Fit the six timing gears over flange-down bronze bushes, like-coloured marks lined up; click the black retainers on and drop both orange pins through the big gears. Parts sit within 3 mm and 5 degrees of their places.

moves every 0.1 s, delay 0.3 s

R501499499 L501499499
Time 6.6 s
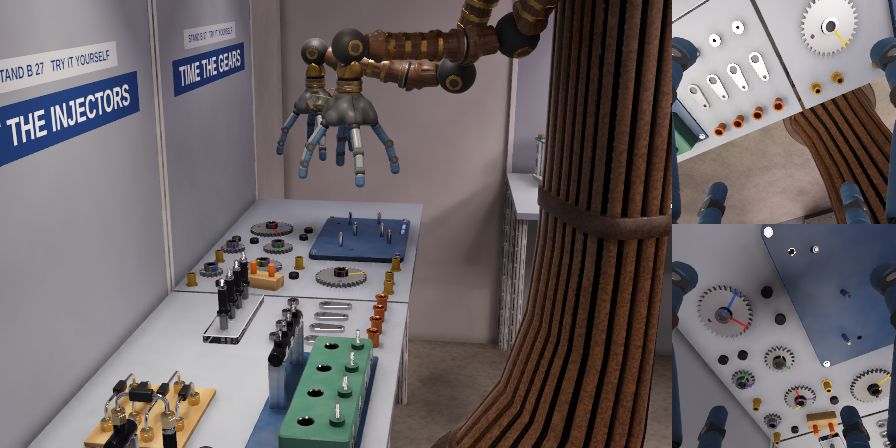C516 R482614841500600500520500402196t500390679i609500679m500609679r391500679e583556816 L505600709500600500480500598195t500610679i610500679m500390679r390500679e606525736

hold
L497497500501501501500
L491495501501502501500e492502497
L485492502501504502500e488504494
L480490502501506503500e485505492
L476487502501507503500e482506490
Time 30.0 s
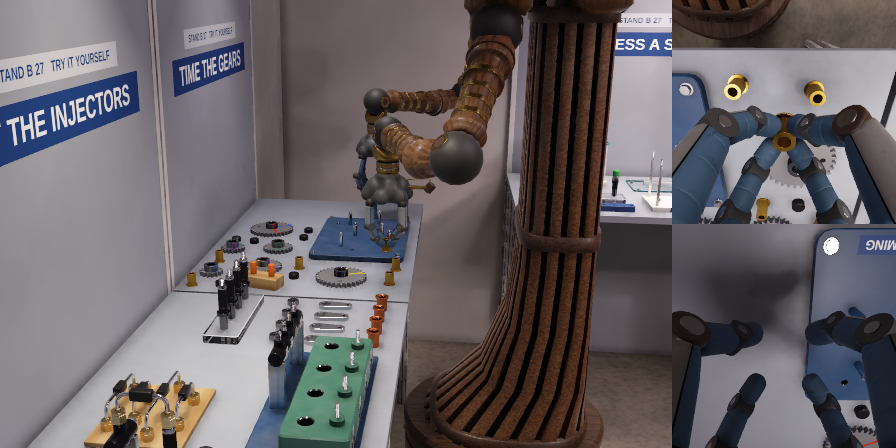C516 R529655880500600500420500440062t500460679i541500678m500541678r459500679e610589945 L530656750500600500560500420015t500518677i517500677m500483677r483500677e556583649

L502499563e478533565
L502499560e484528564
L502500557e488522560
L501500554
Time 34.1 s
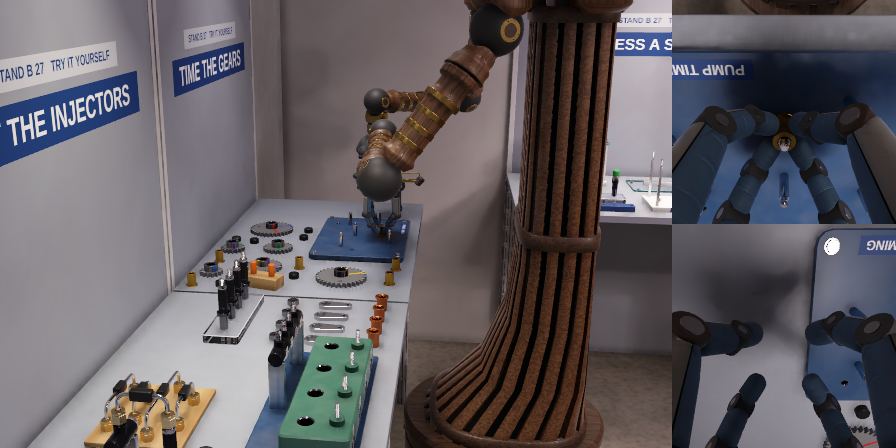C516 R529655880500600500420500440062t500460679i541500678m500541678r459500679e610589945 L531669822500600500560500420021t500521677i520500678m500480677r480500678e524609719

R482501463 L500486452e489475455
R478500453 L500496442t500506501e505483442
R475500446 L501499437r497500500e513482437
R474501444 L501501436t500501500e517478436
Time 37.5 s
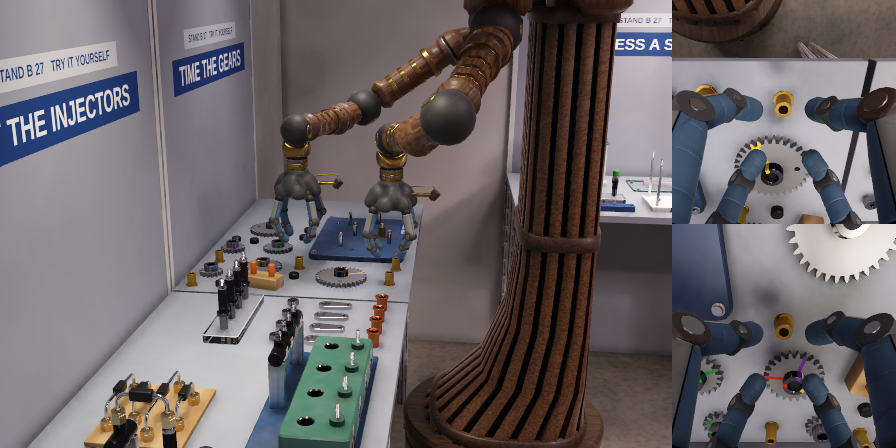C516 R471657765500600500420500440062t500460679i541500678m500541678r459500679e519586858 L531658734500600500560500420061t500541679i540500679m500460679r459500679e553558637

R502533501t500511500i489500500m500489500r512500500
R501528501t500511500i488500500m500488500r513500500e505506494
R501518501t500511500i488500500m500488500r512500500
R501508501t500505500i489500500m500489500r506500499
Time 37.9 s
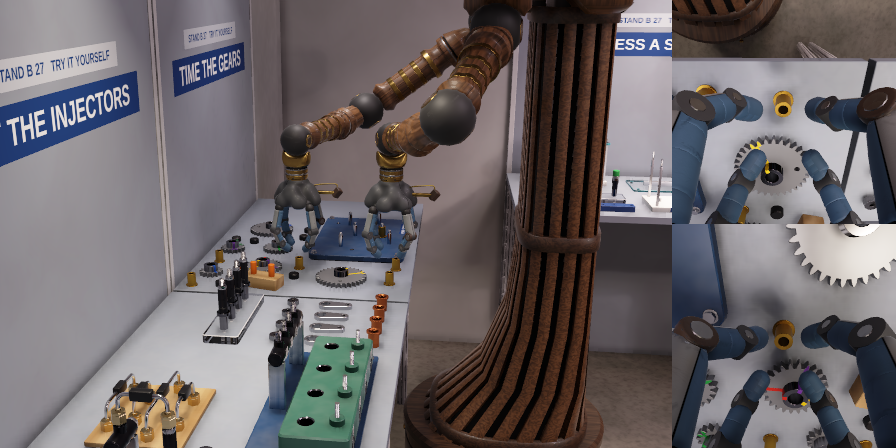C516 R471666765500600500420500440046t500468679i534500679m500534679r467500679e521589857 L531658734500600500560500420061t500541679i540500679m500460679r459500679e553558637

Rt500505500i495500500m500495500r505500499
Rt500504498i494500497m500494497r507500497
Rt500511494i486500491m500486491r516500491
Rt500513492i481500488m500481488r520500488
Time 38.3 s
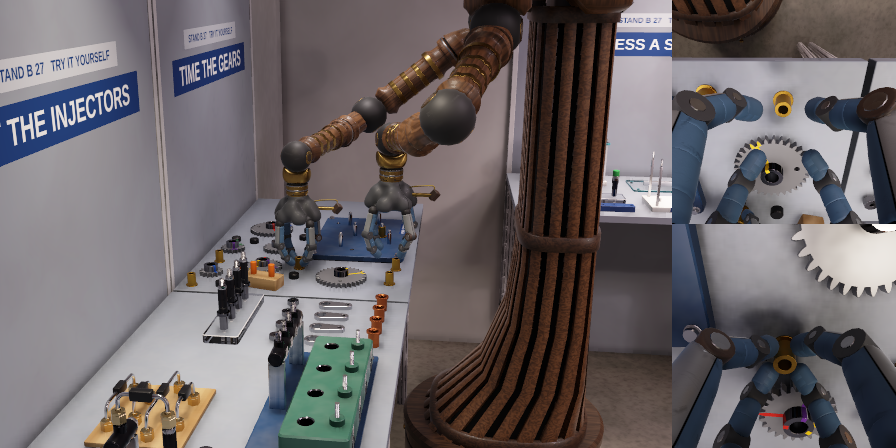C516 R471675765500600500420500440022t500480679i521500679m500521679r480500679e523591856 L531658734500600500560500420061t500541679i540500679m500460679r459500679e553558637

Rt500511494i484500491m500484491r517500490
Rr517500491
Rt500511494i483501490m500484490r518500490
R501495501
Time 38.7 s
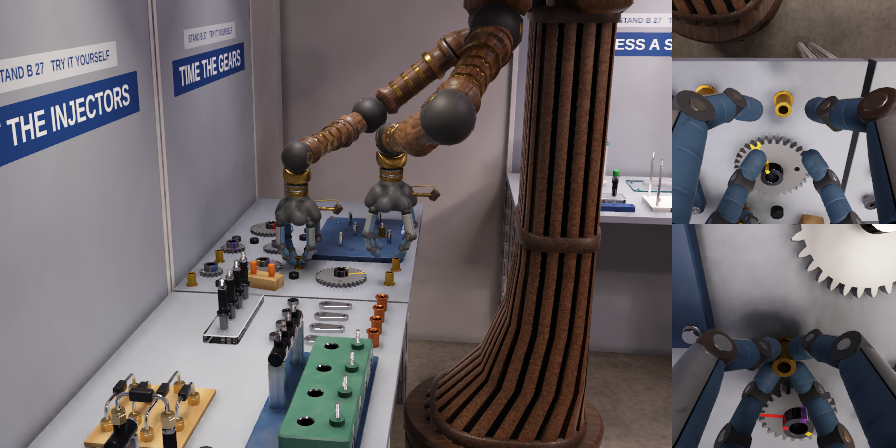C516 R471675766500600500420500440016t500482678i518500678m500518678r483500678e523591856 L531658734500600500560500420061t500541679i540500679m500460679r459500679e553558637

R501488501
R501475501
R502460502
R509458513t500513493i481501489m499482490r521499488e494491518
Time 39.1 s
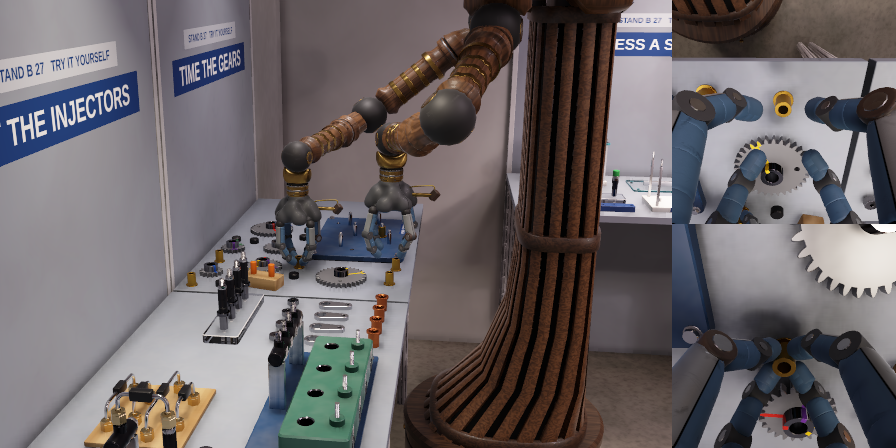C516 R471675766500600500420500440016t500482678i518500678m501518677r483500678e523591856 L531658734500600500560500420061t500541679i540500679m500460679r459500679e553558637

R521469531t500515491i478501486m499479487r523499485e503500535
R529483545t500517490i476501485m499477486r526499484e514510546
R533493551e522516549
R535499552t500516490e527517548
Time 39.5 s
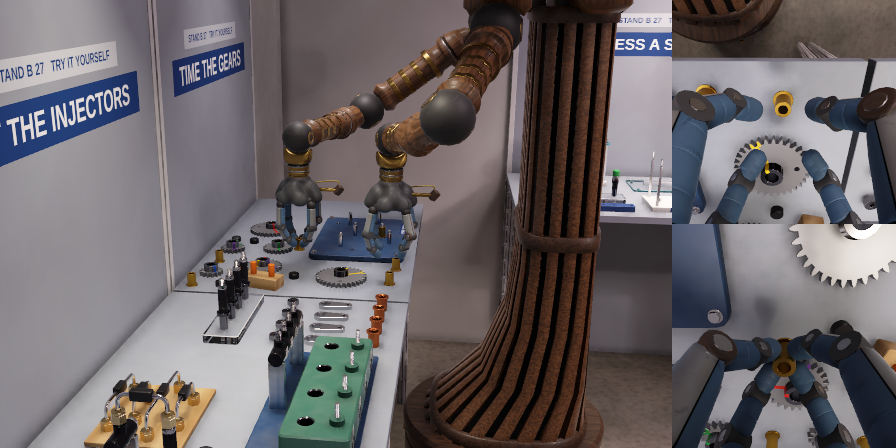C516 R473660767499600499420499440016t500483678i518500678m501518677r483500678e521588861 L531658734500600500560500420061t500541679i540500679m500460679r459500679e553558637

R535501552e530515546
R535501552e532512545
R536501552e534509545
R535500552e532502546
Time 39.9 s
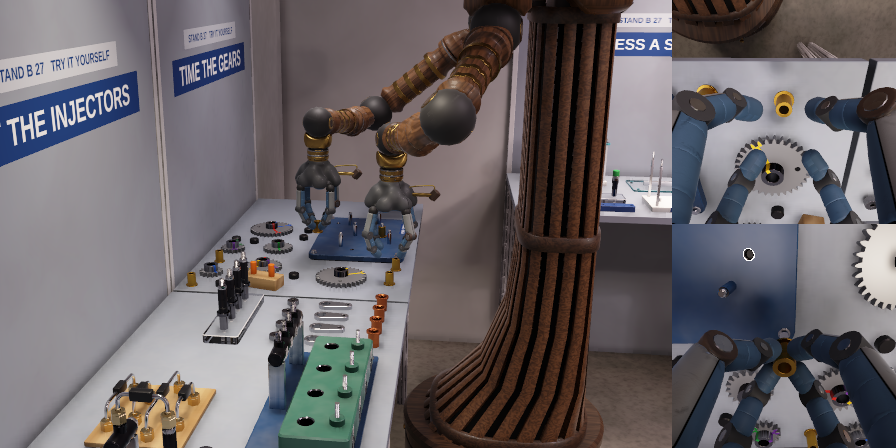C516 R486656788499600499420498440015t500483678i518500678m500518677r483500678e531595883 L531658735500600500560500420061t500541679i540500679m500460679r459500679e553558637

R534500552e525487551
R535501553e528484551
R535501553e536489547
R536500552e542490544
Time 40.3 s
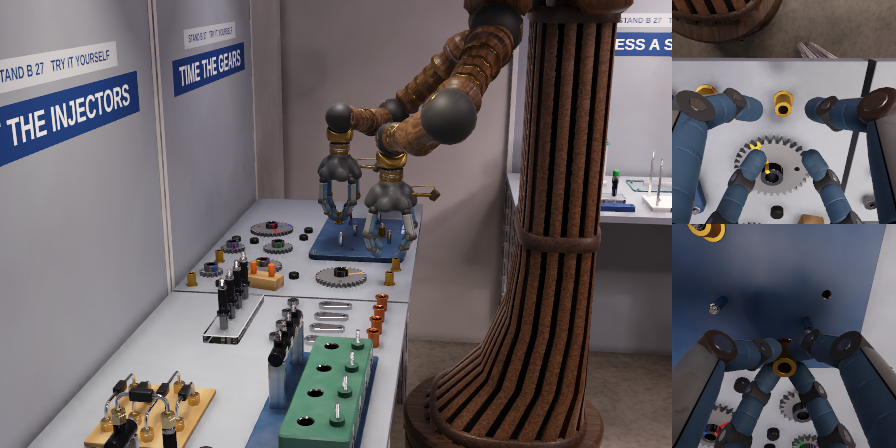C516 R501656810499600499420498440015t500483677i518500678m500518677r483500678e546599905 L531658734500600500560500420061t500541679i540500679m500460679r459500679e553558637

R535500552e544486543
R534500550
R531500547
R525500538
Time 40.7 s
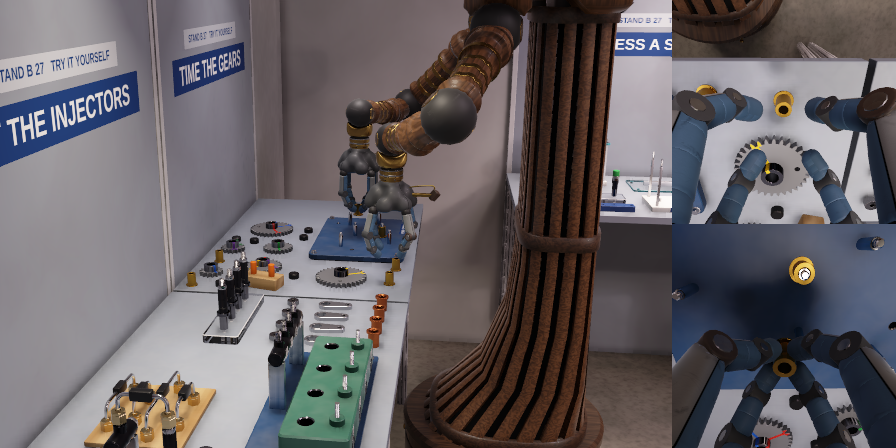C516 R515656833499600499420498440015t500483677i518500678m500518677r483500678e562593927 L531658734500600500560500420061t500541679i540500679m500460679r459500679e553558637

R517501525
R510500513
hold
R501500501
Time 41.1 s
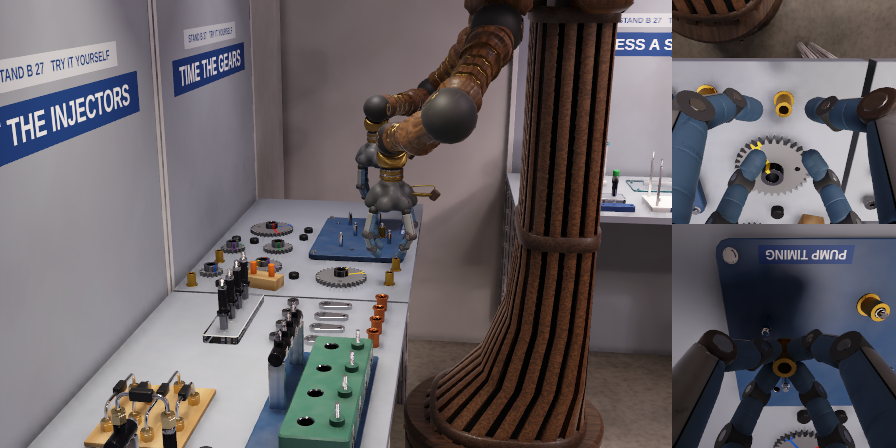C516 R528656852499600499420499440015t500483677i518500678m500518677r483500678e582586943 L531658734500600500560500420061t500541679i540500679m500460679r459500679e553558637

hold
hold
Rt501516490i477501486m500478487r526500483
hold
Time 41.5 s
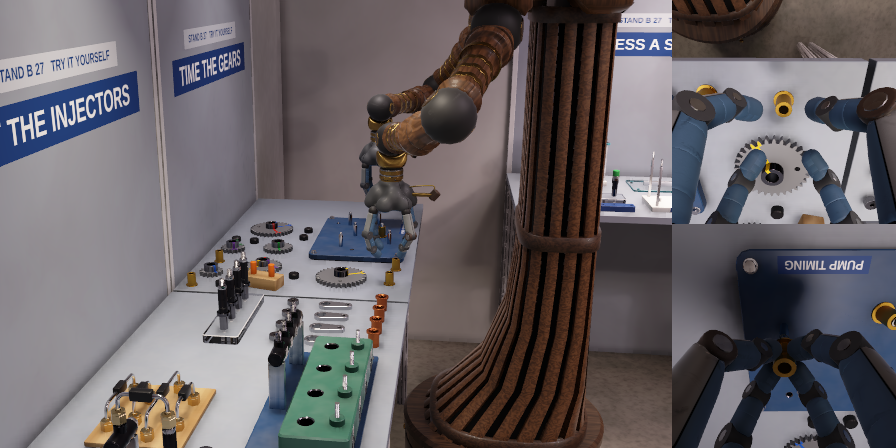C516 R531656856500600499420499440015t500483677i518500678m500518677r483500678e585584945 L531658734500600500560500420061t500541679i540500679m500460679r459500679e553558637

hold
R501500499
hold
hold
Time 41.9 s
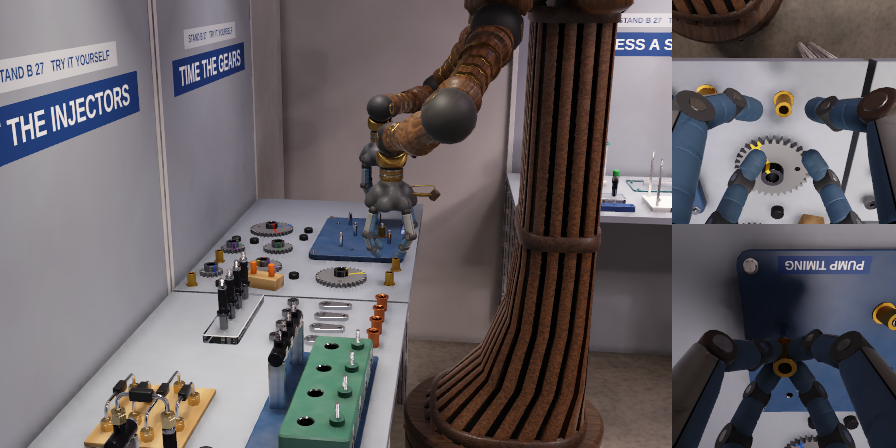C516 R531656856500600499420500440015t500483677i518500678m501518678r483501678e585584945 L531658734500600500560500420061t500541679i540500679m500460679r459500679e553558637

hold
R502503501 L501509501t500495500i494500500m500506500r506500500
R502507501 L501521501t500489500i488500500m500511500r511500500
R502513501 L501530500t500488500i487500500m500512500r512500500
R501517500 L500533500t500488500i487500500m500513500r513500500
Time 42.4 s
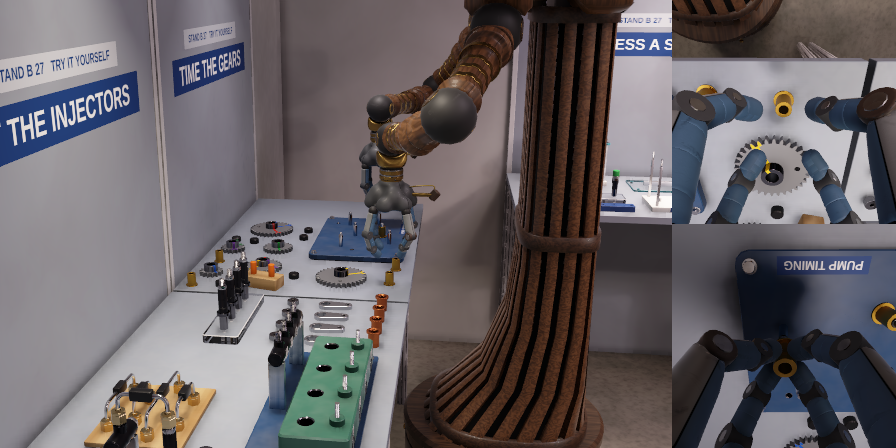C516 R531657856500600499420500440015t500483677i518500678m501518678r483501678e585584945 L531658734500600500560500420061t500541679i540500679m500460679r459500679e553558637

R501519500 L500528500t500488500i487500500m500513500r513500500
R501519500t501516490i477502485m499477486r527499482 L501519500t500493500i494500499m500507499r507500499
R502517500 L501509500t500493496i488500494m500511494r512500494
R502514500t501516490 Lt500498500i496500499m500503499r503500499
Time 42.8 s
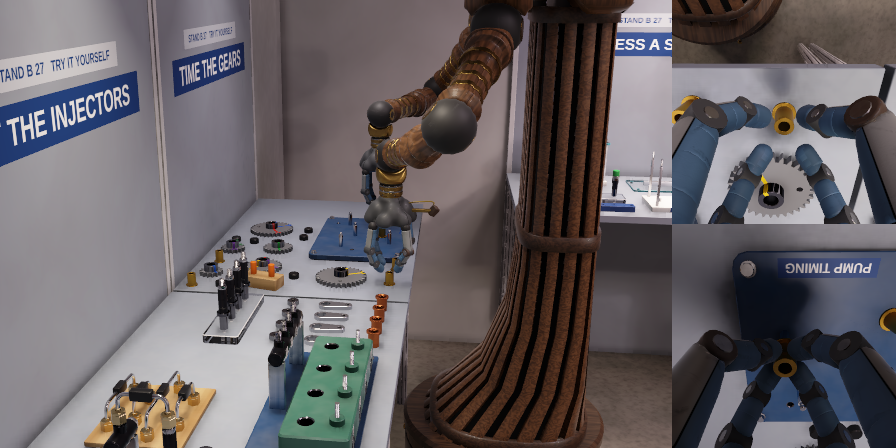C516 R531662856500600499420500440015t500483677i518500678m501518678r483501678e586585944 L531670735500600500560500420038t500528679i528500680m500471679r471500679e553564639

R501509500 Lt500496498i493500497m500506497r506500497
R501504500 L501499500500501500500t500487494i481500490m500518491r518500491
Rt501514492i479502488m499480488r524499484 Lt500478486i468501478m500531479r532500479
Rt501510494i484502491m499484491r520499488 Lt500476485i466501475m500533477r534500476
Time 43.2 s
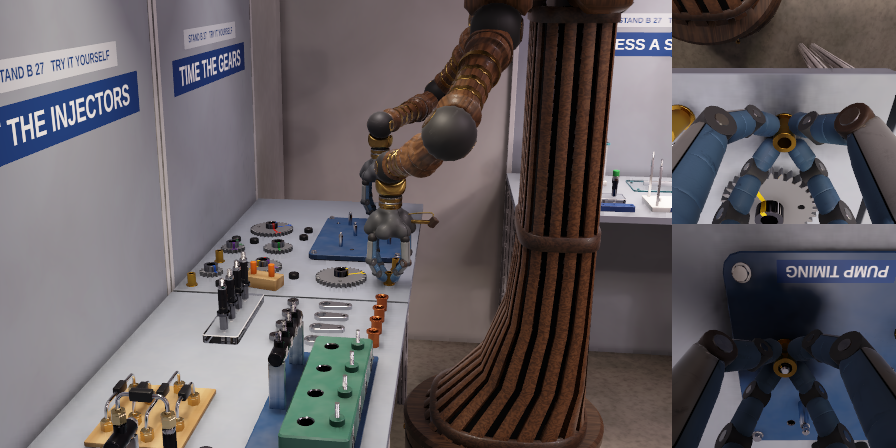C516 R531670856500600500420500440015t500483677i518501678m501518678r483501678e587587943 L531675735500600500560500420019t500520677i519500677m500481677r481500677e554567640

Rt501510494
Rt501511494 Li467500476m500531478r532500477
Rt501508495i487501493m499488493r515499491 L501498501t500478485
R501501500t500503498i496500498m500496498r505500497 L501493501
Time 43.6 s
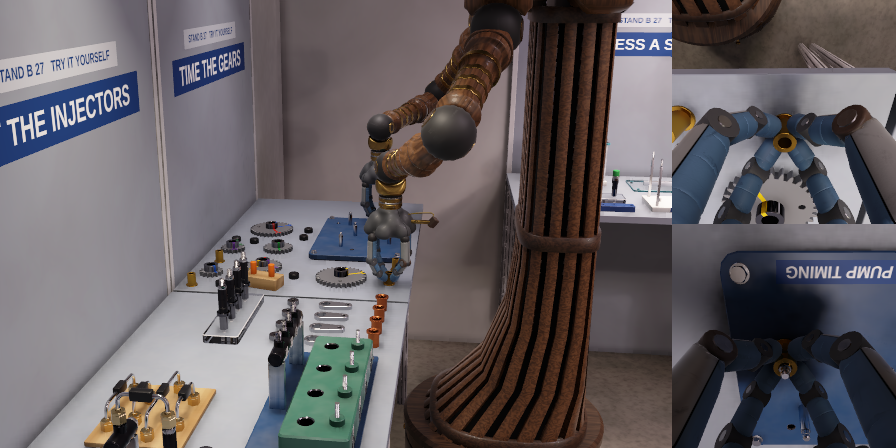C516 R531671856500600500420500440016t500483677i518501678m501518678r483501678e587588943 L531675735500600500559500420015t500518677i517500677m500484676r483500677e554567640

Rt500499500i501500500m500501500r499500500 L501487500
R501500500t500499500i501500500m500501500r499500500 L501475500
R501498500t500498500i502500500m500502500r499500500 L501465503
R501492500t500498500i502500500m500502500r498500500 L502464513
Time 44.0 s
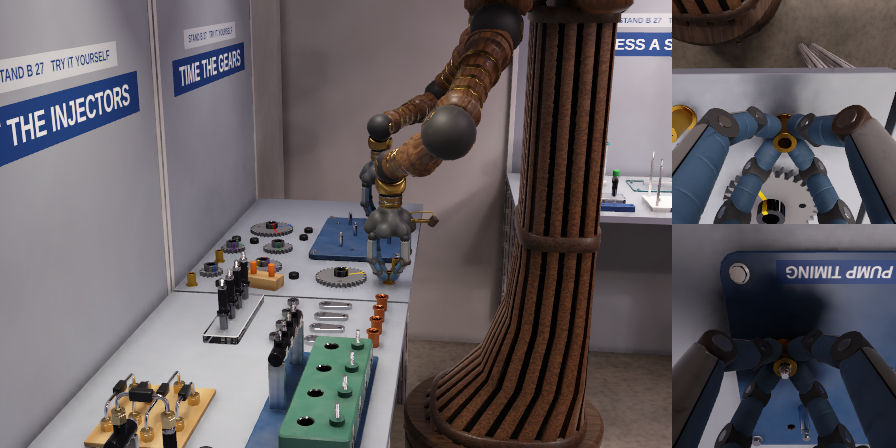C516 R531671856500600500420500440017t500483677i519501678m501519678r483501678e587588943 L531674735500600500559500420015t500518677i517499677m499483676r483500677e553566640

R501484501t500494500i506500500m500506500r493500500 L503469525
R498471504t500488501i512500501m500512501r486499500 L503481537
R492462510t500483501i516500501m500516501r482499500 L503492545
R480470524t500481501i519500501m500519501r480499501 L504498548
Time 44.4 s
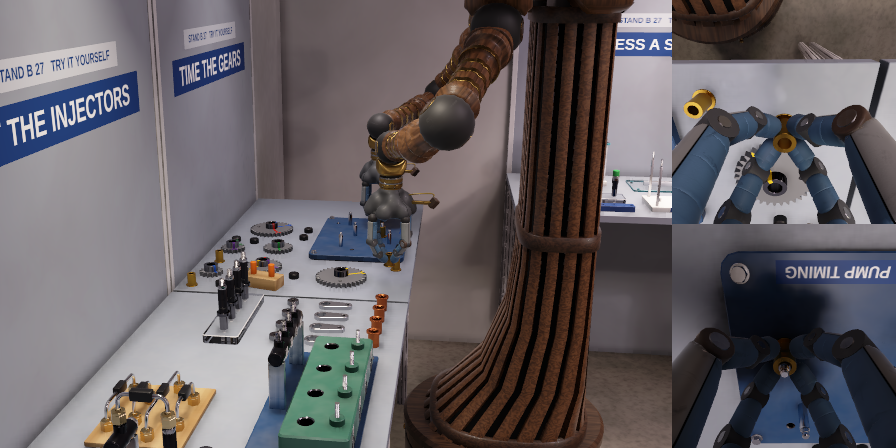C516 R531670856500600499420500440021t500480678i521501678m501521678r480501678e587587943 L531661737500600500559500420014t500517677i517499677m499483676r483500677e551561639

R468484536t500481500i520499500m499520500r481500501 L504500548
R462494543t500487500m499514500 L504500548
R461498545r492500500 L505499548
R461499545i503500500m500503500 L505499547
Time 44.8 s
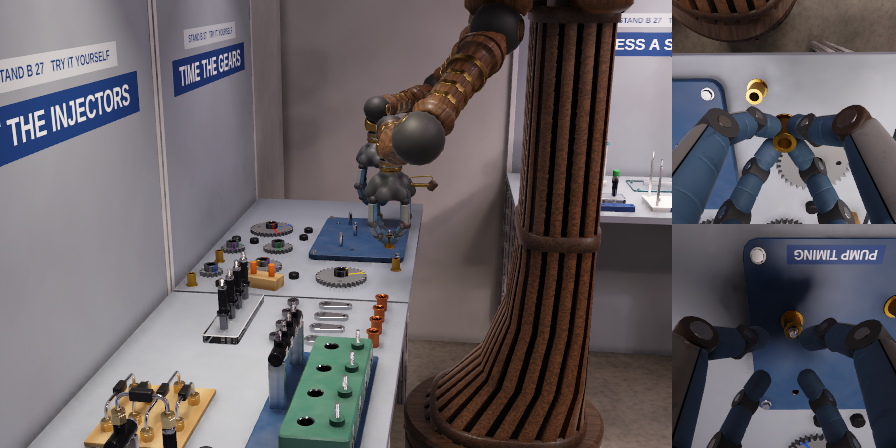C516 R527657861500600499420500440053t500464679i536501679m501536679r464500678e586581947 L532656755500600500559500420014t500517677i517499677m499483676r483500677e538573652

R461499544 L504500546
R461499543 L504500546
R461499542 L504499546
R464499540e485488501 L504499543
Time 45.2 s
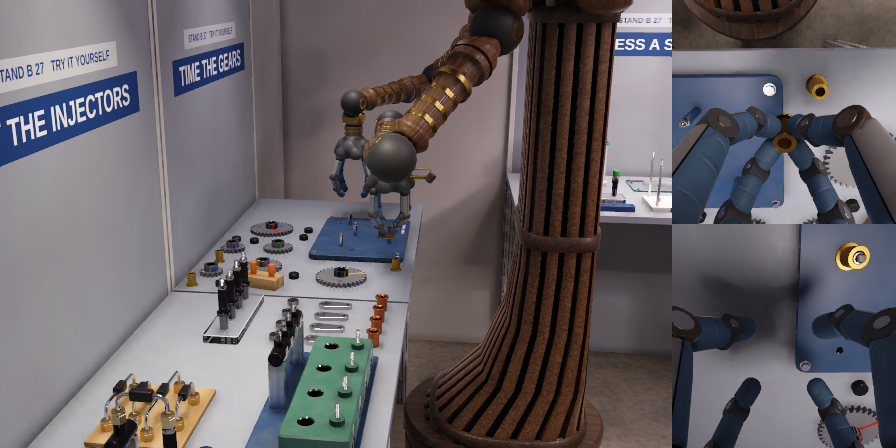C516 R509655880501600499420500440079t500451679i550500679m500549679r451500679e585574951 L534656776500600499559499420014t500517677i517499677m499483676r483500677e527587673

R469498535e486489501 L504500537e485507541
R478498524e489493499 L503500526e482497529
R487499514 L502499515e486493517
R494498506 L501499506e493495507
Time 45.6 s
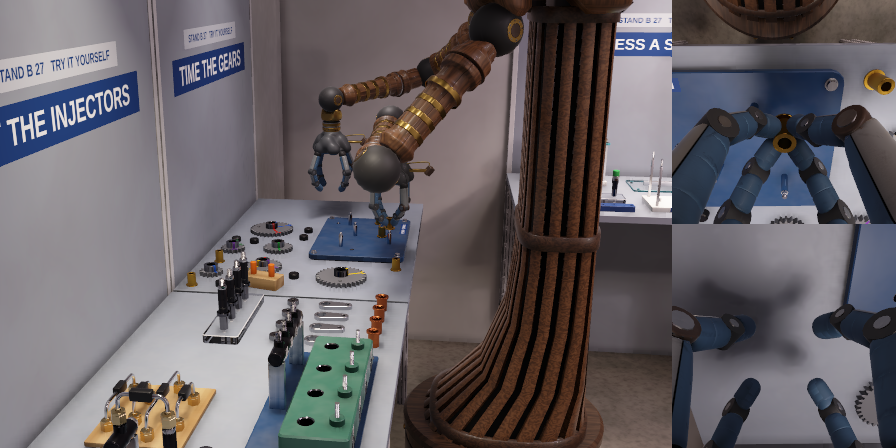C516 R492656899501600499420500440080t500451679i550500679m500550679r450500679e580569952 L535656797500600499560499420014t500517677i517499677m499483676r483500677e521597695

Le498498501
R502499498501500501500
L501499499
R501499499
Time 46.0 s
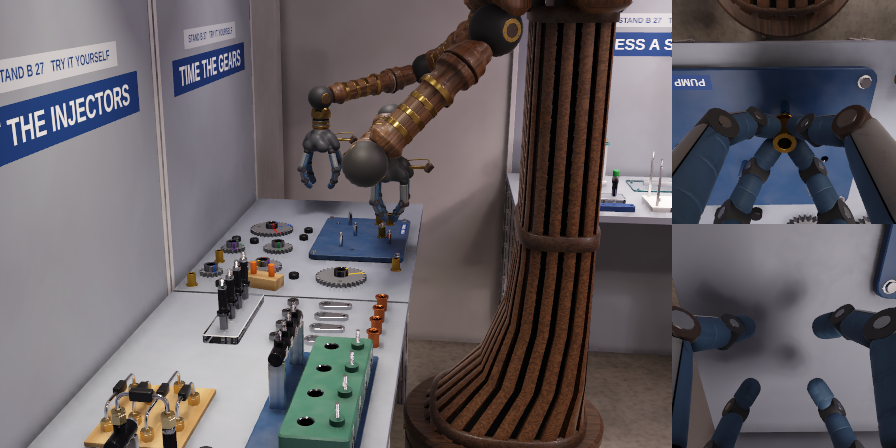C516 R484655907501600499420500440080t500451679i550500679m500550679r450500679e577566952 L536656805500600499560499420014t500517677i517499677m499483676r483500677e515596704

hold
Li467502476m501531478r532499477
R501499498 L500499498
R501498497 L500499497
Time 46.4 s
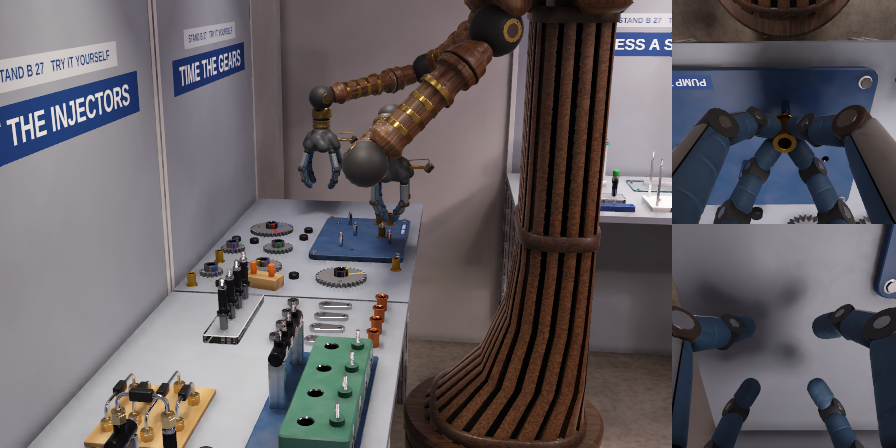C516 R485655907500600500420500440080t500451679i550500679m500550679r450500679e577566952 L536656805500600500559500420014t500517677i517499677m499483676r483500677e515596704

hold
hold
hold
L501504499
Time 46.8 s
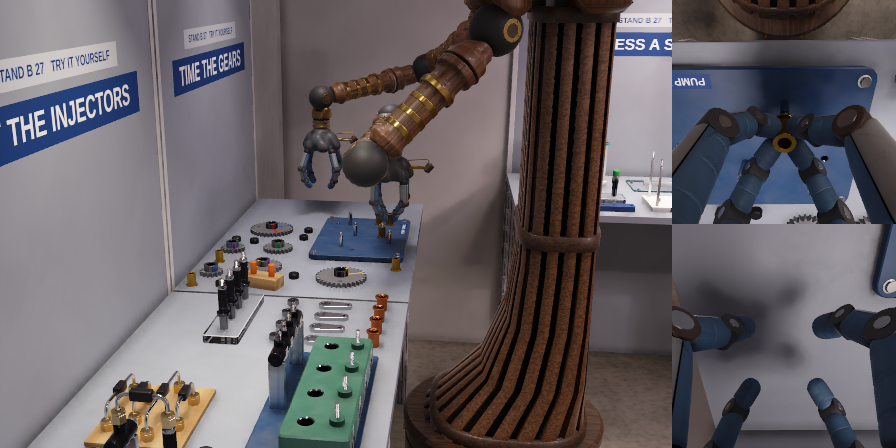C516 R485655907500600500420500440080t500451679i550500679m500550679r450500679e577566952 L535656805500600500559500420014t500517677i517500677m500483676r483500677e515596704

L501509498
L501514498
L501517499
L501519499
L501519499
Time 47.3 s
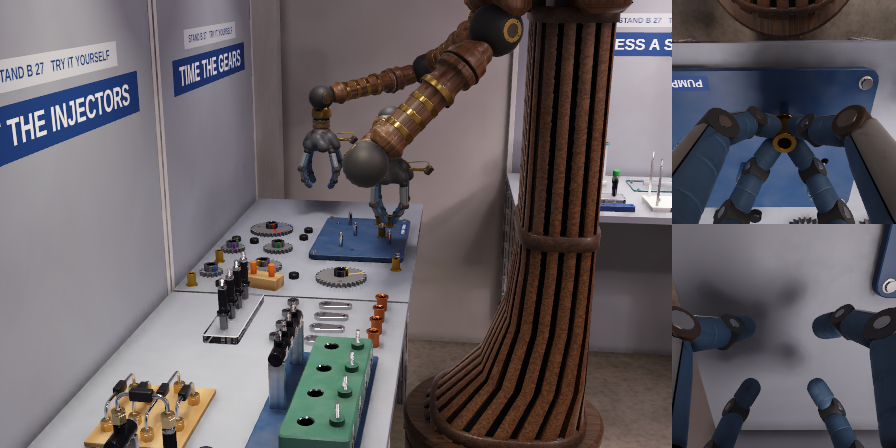C516 R484655907500600500420500440080t500451679i550500679m500550679r450500679e577566952 L535658805500600500559500420014t500517677i517500677m500483676r483500677e515596703

L501518498
L501514498
L501509498
L501504498
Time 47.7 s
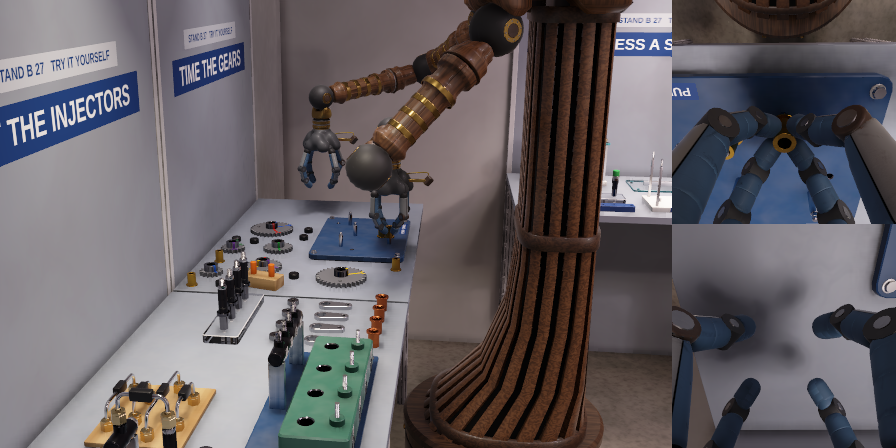C516 R485655907500600500420500440080t500451679i550500679m500550679r450500679e577566952 L535667805500600500559500420014t500517677i517500677m500483676r483500677e517598702

hold
hold
L501501499t500489494i482500489m500517490r518500490
L501502499t500501500i499500500m500501500r501500500
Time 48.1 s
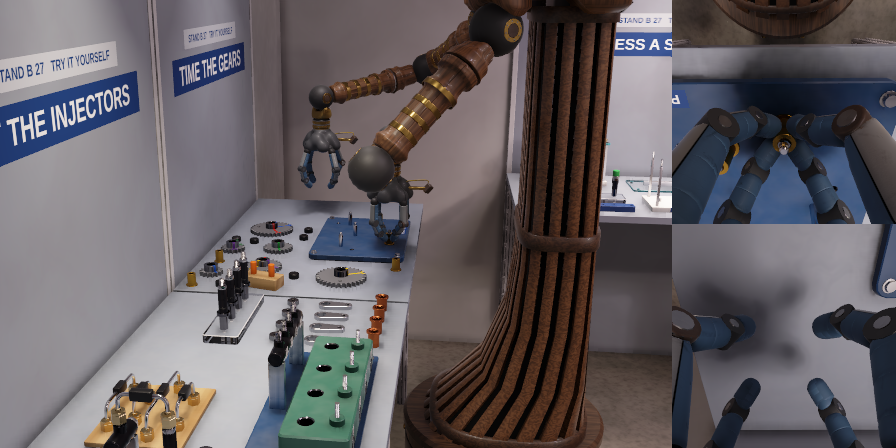C516 R485655907500600500420500440080t500451679i550500679m500550679r450500679e577566952 L535671805500600500559500420014t500517677i517500677m500483676r483499677e518599702

L501501498i501500500m500499500r499500500
L501499498t500501500i501500500m500499500r499500500
L501493499t500502499i501500499m500499499r498500499
L501484498t500503499i502500499m500498499r498500499
L501470494t500511500i511501500m500490500r490500500e492491497
L501462486t500516502i518501501m500482501r484501501e492487491
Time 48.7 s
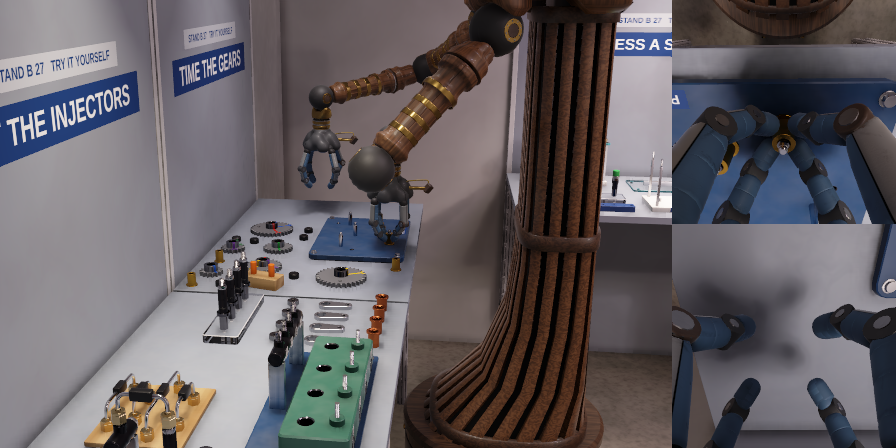C516 R484655907500600500420500440080t500451679i550500679m500550679r450500679e577566952 L535671805500600500559500420019t500519677i519499678m500480678r480499677e518599702

L502472468t500517502i519501502m500481502r482501502e500483471
L502487449e508479450
L503497439t500506501i507500501e515475439
L503501439e520471439
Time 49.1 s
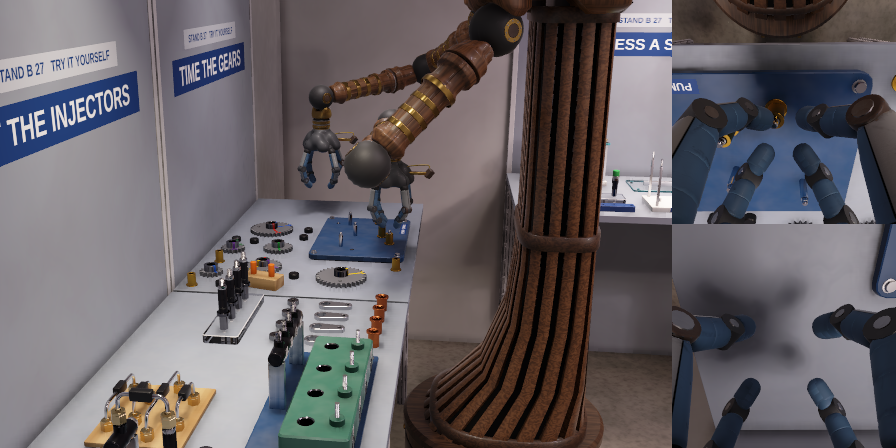C516 R484655907500600500420500440080t500451679i550500679m500550679r450500679e577566952 L536658800500600500559500420043t500532678i531500678m500469677r470500677e516595700

L503503444r498500500e522469445
L503503450
L502502464
L501501478
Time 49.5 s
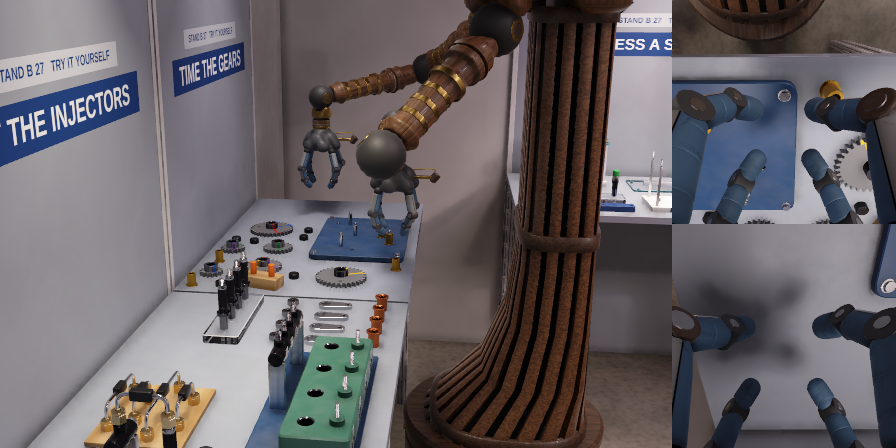C516 R484655907500600500420500440080t500451679i550500679m500550679r450500679e577566952 L536657775499600501559501420061t500540679i540500679m500460679r460500679e522585675

L501500490
L501499497499499500500
hold
hold
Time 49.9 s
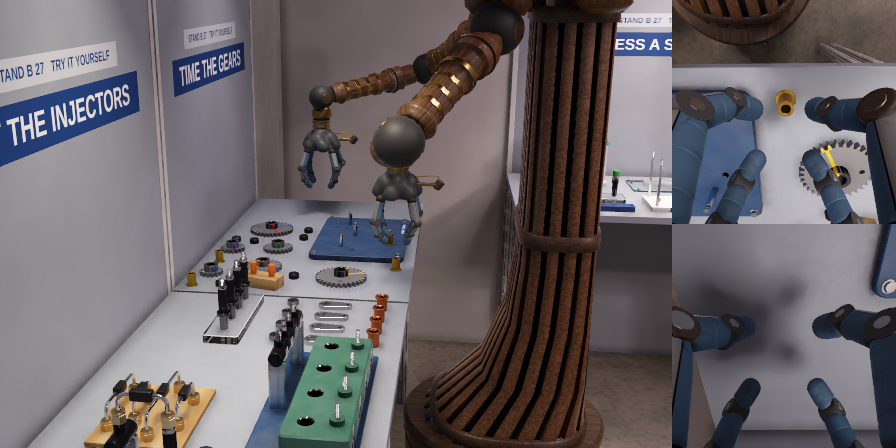C516 R485655907500600500420500440080t500451679i550500679m500550679r450500679e577566952 L537658761500600500559500420062t500541679i541500679m500459679r459500678e531574659

L501510499t500497500i497500500m500502500r502500500
L501521499t500491500i491500500m500508500r508500500
L501530499t500487500i488500500m500511500r511500500
L500534500t500487500i487500500m500511500r511500500
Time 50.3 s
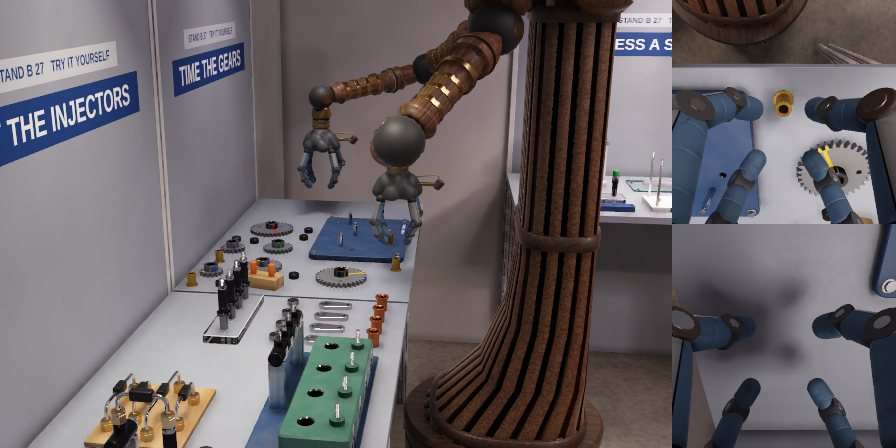C516 R484655907500600500420500440080t500451679i550500679m500550679r450500679e577566952 L537658761500600500560500420061t500540679i541500679m500459679r459500678e531574658

L501529500t500487500i487500500m500512500r512500500
L501519499t500489500i487500500m500512500r512500500
L501509499t500494499i494500499m500511500r512500500
Lt500496500i494500499m500506500r506500500
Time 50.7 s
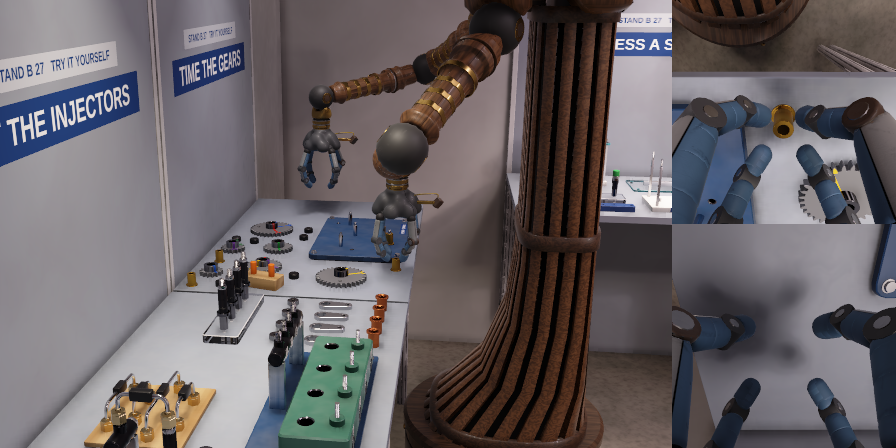C516 R484655907500600500420500440080t500451679i550500679m500550679r450500679e577566952 L537672761500600499560499420037t500527679i529500679m500470679r469500679e533578660

Lt500499499i497500499m500501499r501500499
Lt500492497i489500495m500509495r508500495
Lt500487493i481500490m500517490r516500490
Lt500490495i486500492m500514492r513500493
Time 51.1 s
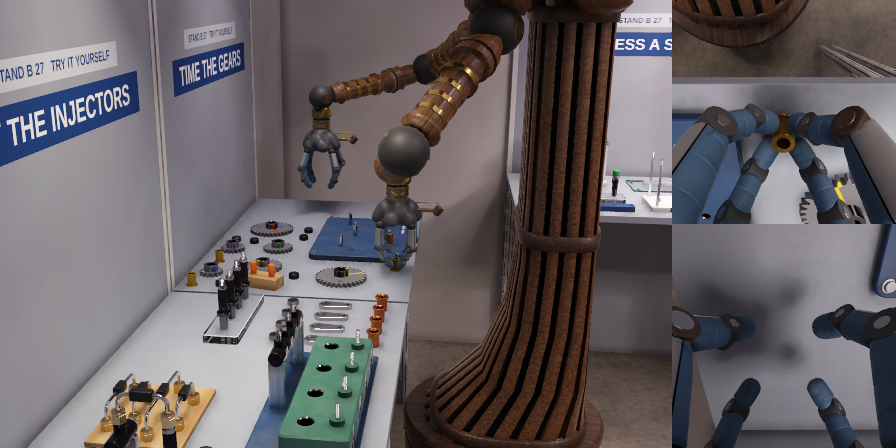C516 R485655907500600500420500440080t500451679i550500679m500550679r450500679e577566952 L537675761500600500560500420020t500519679i520500679m500480680r480500679e534580660

Lt500492495i488500493m500513493r511500494
Lm500512494
L501499500
Li487499493m500513493
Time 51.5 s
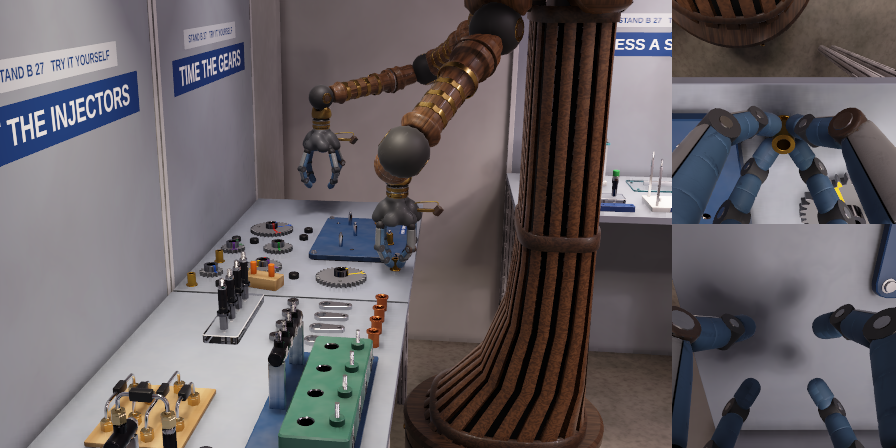C516 R484655907500600500420500440080t500451679i550500679m500550679r450500679e577566952 L537675761500600500560500420016t500516678i517500678m500481678r481500678e534580660

Lt500490495i485499492m500515492r513500493
Lt500490494i484499491m500516491r514500492
Lt500489494
Lr515500492
L501496500i483500490m500517490
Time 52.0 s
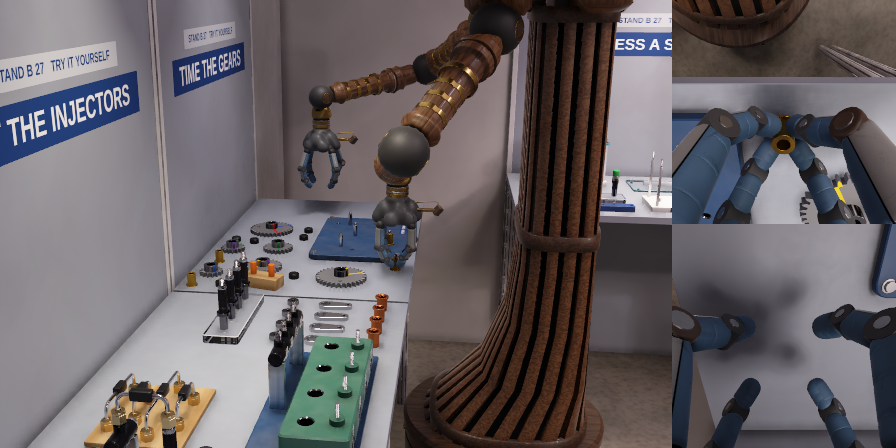C516 R484655907500600500420500440080t500451679i550500679m500550679r450500679e577566952 L537675761500600500560500420016t500516678i517500678m500481678r481500678e534580661

L501489500t500489494i482500490m500518490
L500476500t500488493r516500491
L500461501i482499489m499518489
L495459514t500487492i480499488m499519488r518500490
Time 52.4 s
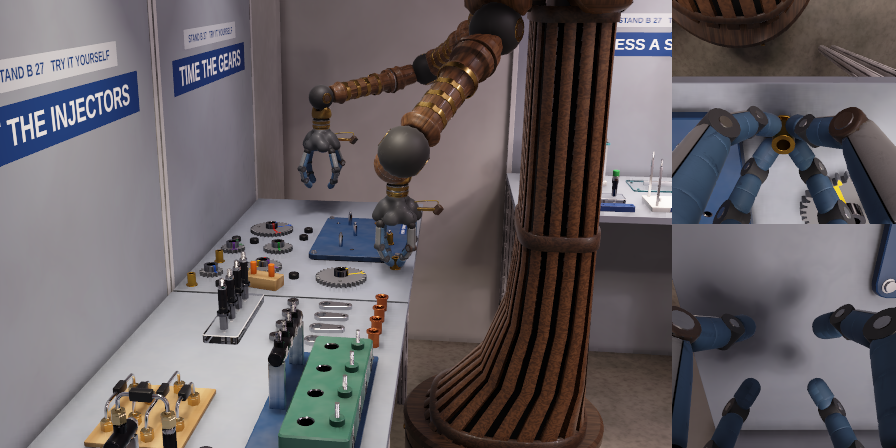C516 R484655907500600500420500440080t500451679i550500679m500550679r450500679e577566952 L537674761500600500560500420016t500516678i517500678m500481678r482500677e533580661

L487469534r517500490
L481483549m500520489r518500490
L479494556t500486492i479499487m500521488r519500489
L479499558e471519557
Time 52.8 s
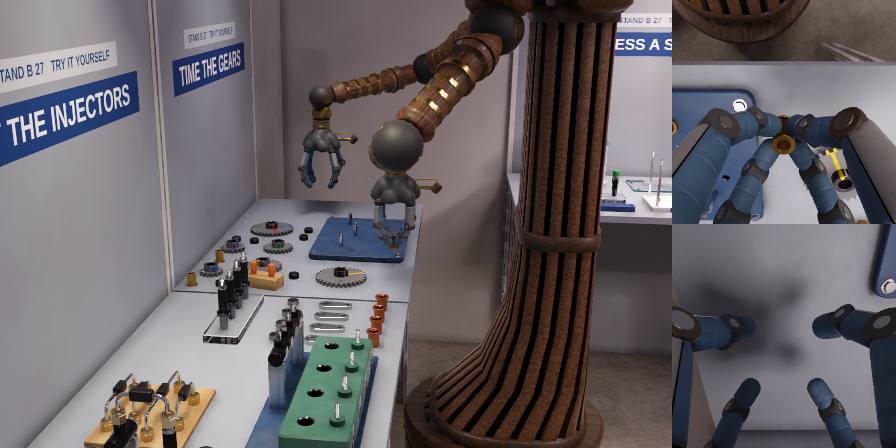C516 R485655907500600500420500440080t500451679i550500679m500550679r450500679e577566952 L535659766500600500560500420016t500516678i517500678m499481678r482500677e530577661

L479500557m500522487e473514557
L478499556i479500487m500521487
L478499556
L480500554
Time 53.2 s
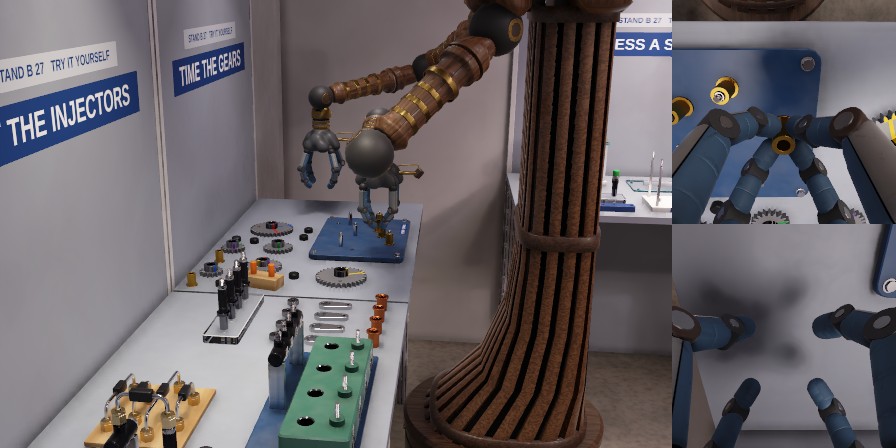C516 R484655907500600500420500440080t500451679i550500679m500550679r450500679e577566952 L526656790500600499560499420015t500516678i517500678m499481678r482500677e517586684

L481500550e485500548
L484500540
L489499526
L495499513
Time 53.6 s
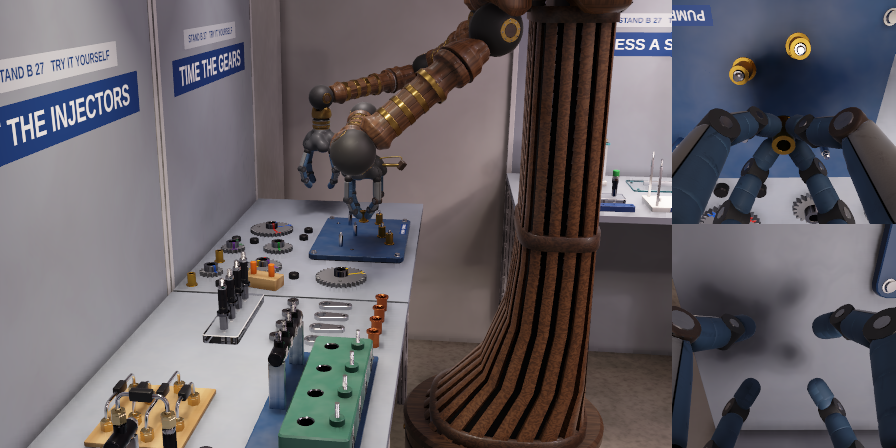C516 R484655907500600500420500440080t500451679i550500679m500550679r450500679e577566952 L516656815501600498560498420015t500516678i517500678m499481678r482500677e508590709

L498499504
hold
hold
L501500499501501500500
